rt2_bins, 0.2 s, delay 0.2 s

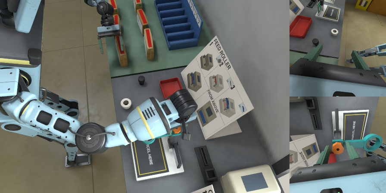R 623 -399 1002, 0 1 -100, -98 -18 0, 50. L 418 115 950, 0 -81 -58, -100 1 -1, 93. Base. Camera 439 -758 1875, 9 52 -85, 98 -18 -1

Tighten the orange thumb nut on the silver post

0 128 128 128 128 129 214 138 128 128 128 128 128 128 39 128 128 128
